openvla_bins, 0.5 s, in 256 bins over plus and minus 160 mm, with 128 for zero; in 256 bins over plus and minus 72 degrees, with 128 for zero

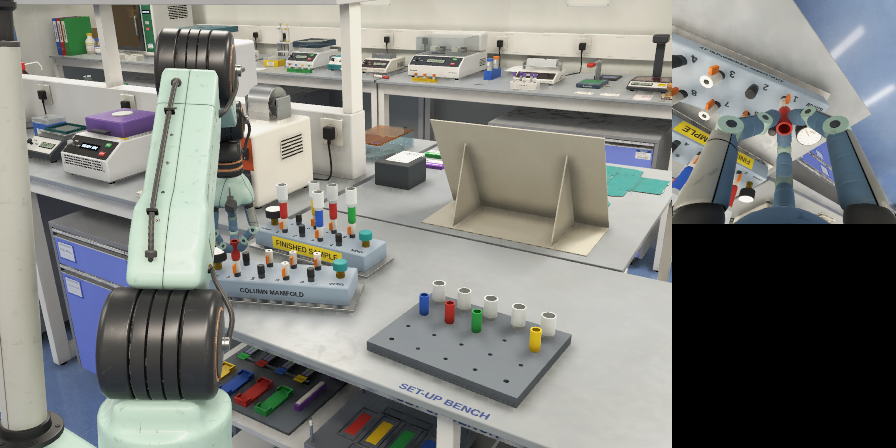R -203 41 1319, 3 93 38, -94 -10 33, 11, tips 0 -13 145, 12 7 145, -11 7 145. Base. Camera 635, -4 -93 -37

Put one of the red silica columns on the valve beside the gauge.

128 133 130 128 128 128 28 128 128 128 128 128 128 128 128 128 128 128 128
